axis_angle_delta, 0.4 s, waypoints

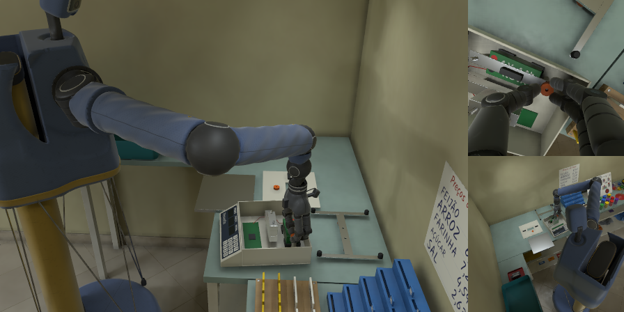R 625 -598 86, 1 0 -100, -8 -100 0, 14, tips 0 -21 176, 15 16 177, -15 17 177. Base. Camera -79 -1553 1048, 39 78 -49, 89 -45 -1

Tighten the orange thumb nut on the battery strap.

position: 0.2 -0.1 0.0; rotation: 0.00 -0.01 -1.00 44.5; gripper: 0.0; thumb: 0.0 1.1 -0.4; index: 0.0 -0.5 -0.1; middle: 0.0 -0.7 -0.2
base: 0.0 0.0 0.0
